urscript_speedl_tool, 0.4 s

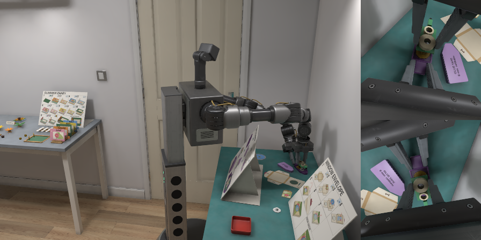R 685 892 1627, 0 100 0, 99 0 12, 34. L 680 925 1677, 9 70 -71, -99 0 -12, 27. Base. Camera 942, -1 35 94, 100 3 0

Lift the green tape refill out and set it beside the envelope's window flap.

speedl(in_tool([-0.173, -0.013, 0.004, 0.00, 0.02, -0.07]), a=5) # right
rq_move(198) # right
speedl(in_tool([0.000, 0.000, 0.000, 0.00, 0.00, 0.00]), a=5) # left
rq_move(255) # left
set_base([0.000, 0.000, 0.000])
